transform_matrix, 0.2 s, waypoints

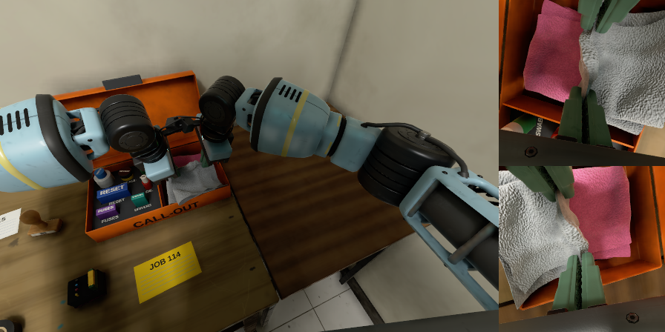R 592 66 881, 17 30 -94, 92 29 26, 3. L 564 142 881, 30 -8 -95, -92 -28 -27, 3. Base. Head -6 49. Camera 193 -8 1306, 66 -7 -75, -10 -100 0
right matrix: -0.350 0.921 0.171 0.592 0.908 0.289 0.303 0.066 0.229 0.261 -0.938 0.881; gripper: 0.003
left matrix: 0.244 -0.922 0.301 0.564 -0.956 -0.281 -0.085 0.142 0.163 -0.267 -0.950 0.881; gripper: 0.003
base: 0.000 0.000 0.000
head: -0.100 0.850

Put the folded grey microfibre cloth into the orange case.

right matrix: -0.348 0.916 0.199 0.608 0.910 0.279 0.307 0.069 0.226 0.288 -0.930 0.876
left matrix: 0.240 -0.917 0.318 0.579 -0.957 -0.278 -0.078 0.147 0.160 -0.285 -0.945 0.877; gripper: 0.004
